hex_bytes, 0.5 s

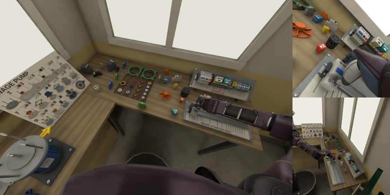R 325 592 334, -2 100 1, 34 0 94, 27, tips 11 10 104, 12 62 105, 5 38 53, -9 36 47, -18 35 43. Base. Camera 663, 0 83 56, 100 0 0

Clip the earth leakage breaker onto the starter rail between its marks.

7FC810724800800800D94800800800800800800800800800800800800800800800800800800
